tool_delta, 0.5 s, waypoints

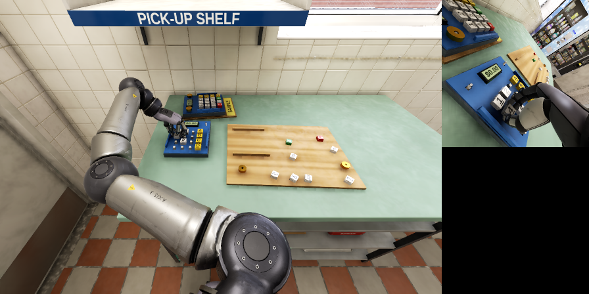R -163 413 488, 0 100 0, 100 0 -3, 15, tips 12 25 104, 20 53 105, 5 53 105, -9 37 47. Base. Head -67 45. Camera 458, 0 70 71, 100 0 0

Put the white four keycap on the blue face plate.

R499500501500500500504t500498500i500503500m500503500r500500500
